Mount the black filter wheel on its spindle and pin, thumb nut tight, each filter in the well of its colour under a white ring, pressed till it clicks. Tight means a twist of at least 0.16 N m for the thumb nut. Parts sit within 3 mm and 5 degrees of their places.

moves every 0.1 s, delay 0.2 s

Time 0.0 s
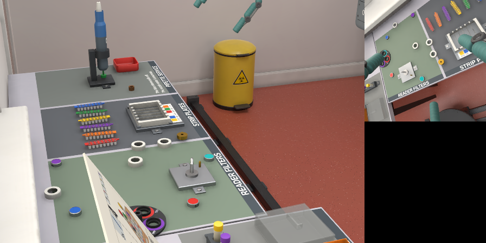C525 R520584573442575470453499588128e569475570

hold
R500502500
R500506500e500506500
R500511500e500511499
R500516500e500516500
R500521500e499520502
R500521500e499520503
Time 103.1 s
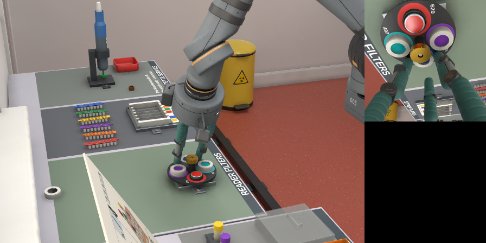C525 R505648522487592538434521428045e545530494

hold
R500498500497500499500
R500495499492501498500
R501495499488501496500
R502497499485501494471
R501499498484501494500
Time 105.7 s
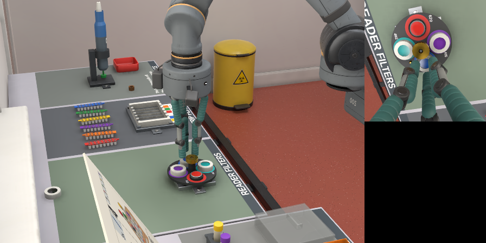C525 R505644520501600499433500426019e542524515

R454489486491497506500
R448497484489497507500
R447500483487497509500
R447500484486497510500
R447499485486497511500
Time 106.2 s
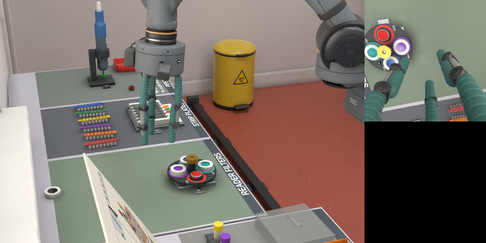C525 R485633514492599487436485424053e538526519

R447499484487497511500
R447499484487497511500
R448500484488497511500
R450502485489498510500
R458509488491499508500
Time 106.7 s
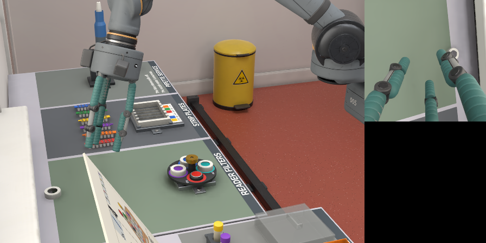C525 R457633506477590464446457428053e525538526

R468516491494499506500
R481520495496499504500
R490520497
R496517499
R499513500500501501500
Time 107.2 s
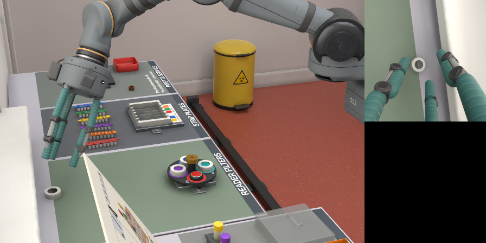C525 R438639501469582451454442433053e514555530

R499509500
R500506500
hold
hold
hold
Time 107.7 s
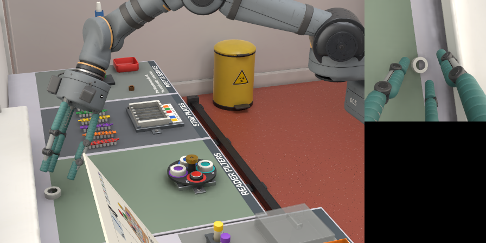C525 R437645501468581451454441433053e513559530

R498505498
R496510495
R495514492501500501500
R494514492501501501500
R495512493
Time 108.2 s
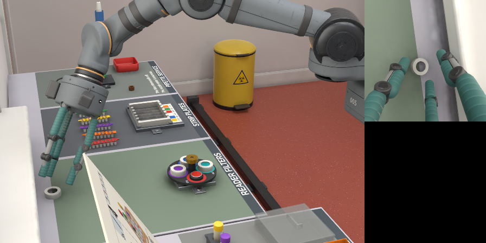C525 R436648499468581451454442433053e512561530

R497509495
R498506497
R499503498
R499501499
R499501499500500500484
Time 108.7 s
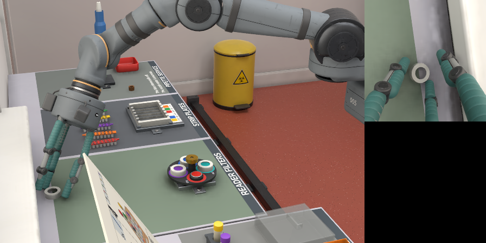C525 R434654497467581452454442433053e510566527

hold
hold
hold
hold
hold
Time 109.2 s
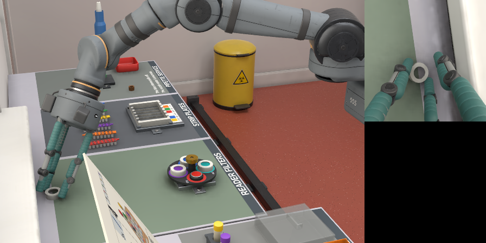C525 R433654496467581452454442433041e510567527

hold
R500500500500500500507
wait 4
R500491500
R500480500
R503466500500498500500
R508459500501496500500
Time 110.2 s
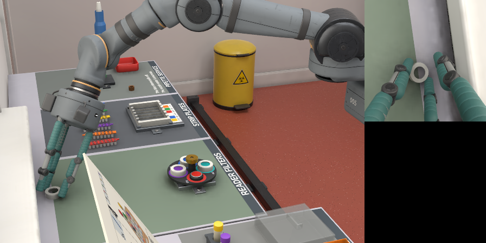C525 R433653496467581452454442433041e510566527

R521462503502492499500
R537473504502488498500
R547486505502485498500
R553496506502482498500
R555501507501480498500
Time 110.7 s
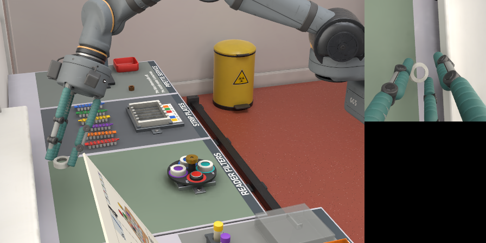C525 R442635497472582451461443427041e516550528

R555501507501479498500
R555501506501478498500
R555501505500478498500
R555501506499479498500
R554501507498480498500
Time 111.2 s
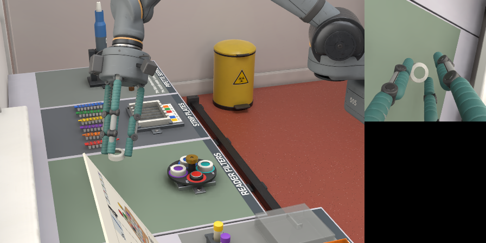C525 R471633500492584446489446417041e525537532

R554501507498481498500
R551502505498484499500
R544508504498487499500
R534514504498490499500
R521518503499494498500
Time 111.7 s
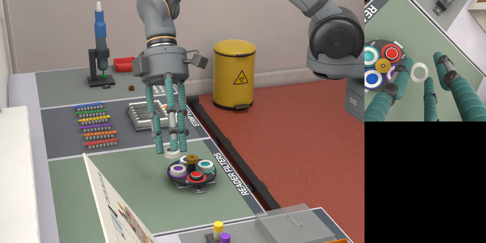C525 R497633502510583445515444419041e532530535

R511519502500497499500
R505516501
R502512500
R500508500
R499505500
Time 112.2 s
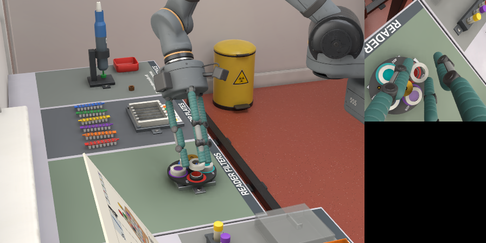C525 R510642503518581444524441423041e529533537

hold
hold
hold
hold
R500503502
R500506503
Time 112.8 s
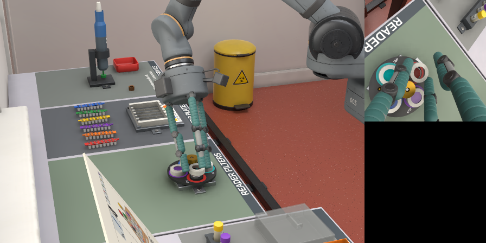C525 R510644503518581444524442422041e528534537

R499507502
R500507501
R500505500
R500503500500500500510
R500502500500500500504
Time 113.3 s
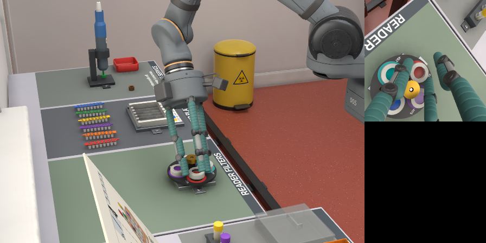C525 R510647504518581444524441423041e526536538

R500501500
hold
hold
hold
R500497500504500501500
R500494501509500503500
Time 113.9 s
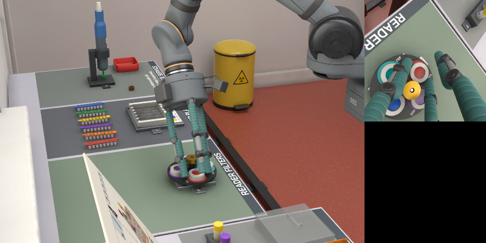C525 R510648504518581444524441423045e526537538

R500494501514500505500
R500497501517499505500
R499499501518499505500
R499499501518500506474
R500500501518500506500
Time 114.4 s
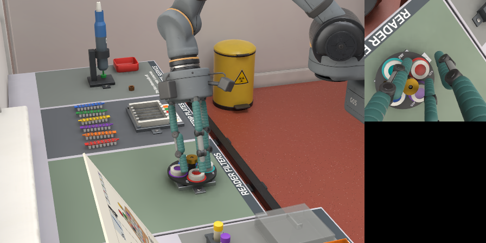C525 R510646505512592464528462412045e532529529

R500501501518500505500
R500503501517500505500
R499505501515500505500
R500505500509500503500
R500506500
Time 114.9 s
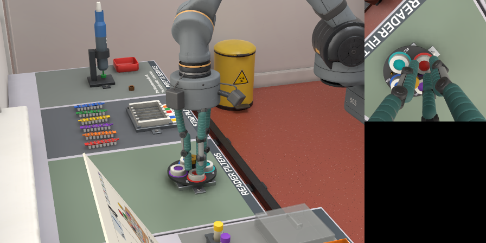C525 R510646505502600495531494405019e541523513

R500507501
R499507501
R500509501
R500511501
R500513501
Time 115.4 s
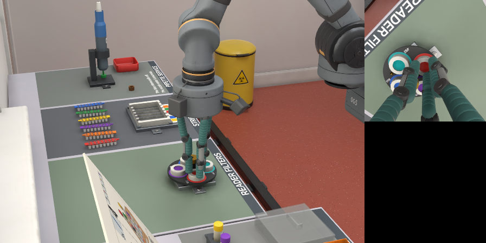C525 R510648505500600500531500405019e540524508

R500514501
hold
R499513502500500499500
hold
hold
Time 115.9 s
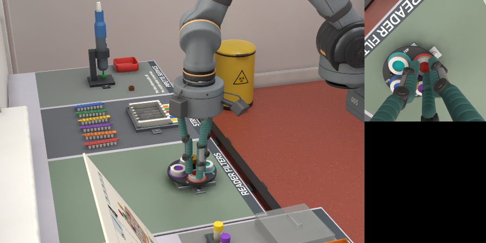C525 R510649505499600500531500405019e540525508

R500505502
R500497501
R500488501
R500479501500500501540
R499472500499500504540
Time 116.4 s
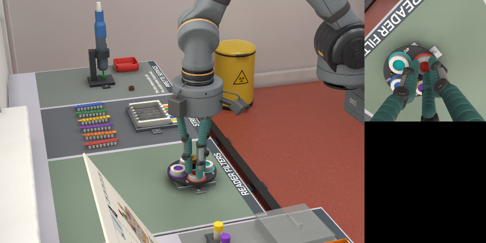C525 R510647505500600500531500405019e541524508

R498469500498500509540
R498471500497500513540
R498475499496500515540
R496479498496500516540
R495481498496500516540e536492505
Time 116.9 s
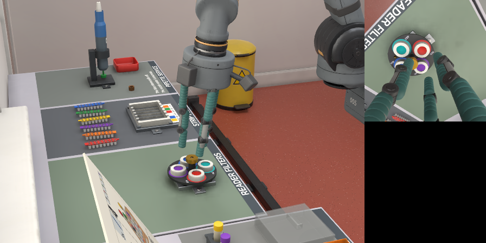C525 R509632505484599497531502405044e556516510

R497484498496500513533e529496497
R497487499497500510500e523498487
R497489499498500509500e518499480
R496488499498500510500e518500479
R496484500498500511500e520500482
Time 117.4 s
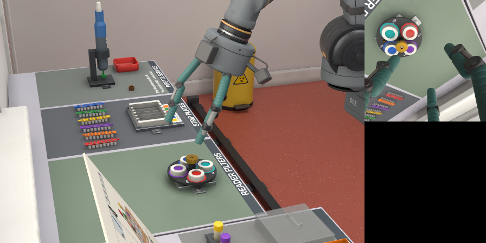C525 R507623505460591491530503405089e574511510

R495483501499500511500e518499487
R496487501500500508500e512499492
R497493501e506500495
R498497500500500501500
hold
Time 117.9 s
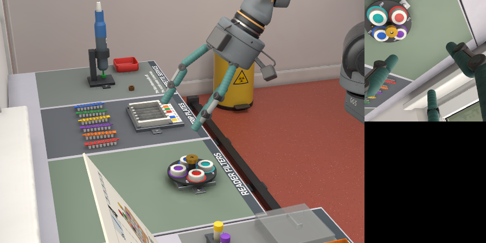C525 R505616504446583489529506404090e583511501

R500500500
hold
hold
hold
hold
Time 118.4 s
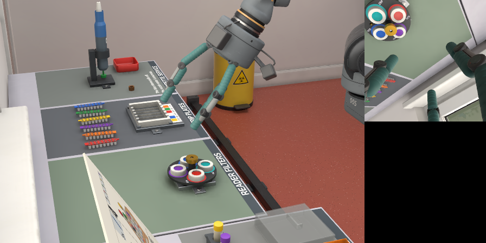C525 R505616504446583489529506404090e584511501

hold
hold
hold
hold
hold
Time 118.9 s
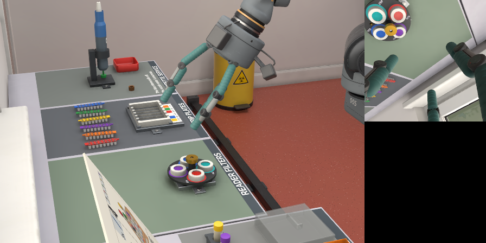C525 R505616504446583489529506404090e584511501

done
